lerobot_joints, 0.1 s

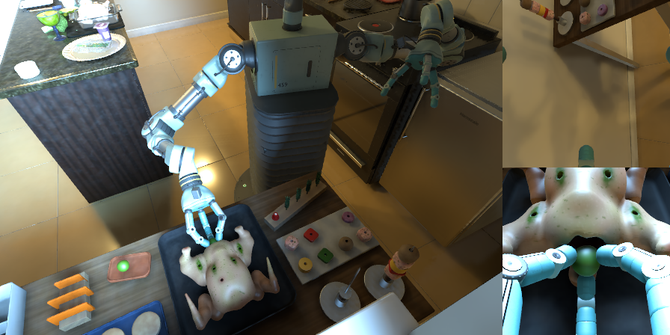R joints 28 55 -20 110 -147 58 -59, 613 -346 55, 85 24 -47, 1 -90 -44, 22, tips 0 -19 146, 16 10 146, -17 10 146. L joints 29 81 20 144 -106 91 -115, 360 280 264, 68 -44 -58, -71 -61 -36, 142, tips 0 82 147, 71 -41 147, -71 -41 147. Torso joints 288. Base. Camera 1000 -273 739, -67 7 -74, 15 99 -4
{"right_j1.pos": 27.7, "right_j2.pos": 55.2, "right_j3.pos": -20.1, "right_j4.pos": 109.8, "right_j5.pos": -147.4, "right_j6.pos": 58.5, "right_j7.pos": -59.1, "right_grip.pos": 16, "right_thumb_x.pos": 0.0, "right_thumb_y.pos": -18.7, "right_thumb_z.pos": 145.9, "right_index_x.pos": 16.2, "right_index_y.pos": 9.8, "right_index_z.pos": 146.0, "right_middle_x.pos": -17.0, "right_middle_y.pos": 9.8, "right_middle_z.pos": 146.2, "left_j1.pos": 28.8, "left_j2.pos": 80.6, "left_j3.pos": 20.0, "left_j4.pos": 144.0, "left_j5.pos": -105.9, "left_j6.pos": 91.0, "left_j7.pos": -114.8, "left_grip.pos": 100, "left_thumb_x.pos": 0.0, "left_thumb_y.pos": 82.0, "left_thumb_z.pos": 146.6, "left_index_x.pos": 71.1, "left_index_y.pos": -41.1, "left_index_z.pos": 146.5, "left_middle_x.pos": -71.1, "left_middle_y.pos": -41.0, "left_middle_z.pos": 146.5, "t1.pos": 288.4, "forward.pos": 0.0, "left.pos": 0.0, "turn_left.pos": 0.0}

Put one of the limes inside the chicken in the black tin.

{"right_j1.pos": 27.8, "right_j2.pos": 55.1, "right_j3.pos": -20.1, "right_j4.pos": 109.7, "right_j5.pos": -147.5, "right_j6.pos": 58.4, "right_j7.pos": -59.1, "right_grip.pos": 5, "right_thumb_x.pos": 0.0, "right_thumb_y.pos": -14.7, "right_thumb_z.pos": 144.9, "right_index_x.pos": 11.3, "right_index_y.pos": 6.8, "right_index_z.pos": 144.0, "right_middle_x.pos": -11.0, "right_middle_y.pos": 6.8, "right_middle_z.pos": 144.2, "left_j1.pos": 28.8, "left_j2.pos": 80.6, "left_j3.pos": 20.0, "left_j4.pos": 144.0, "left_j5.pos": -105.9, "left_j6.pos": 91.0, "left_j7.pos": -114.8, "left_grip.pos": 100, "left_thumb_x.pos": 0.0, "left_thumb_y.pos": 82.0, "left_thumb_z.pos": 146.6, "left_index_x.pos": 71.1, "left_index_y.pos": -41.1, "left_index_z.pos": 146.5, "left_middle_x.pos": -71.1, "left_middle_y.pos": -41.1, "left_middle_z.pos": 146.5, "t1.pos": 288.4, "forward.pos": 0.0, "left.pos": 0.0, "turn_left.pos": 0.0}
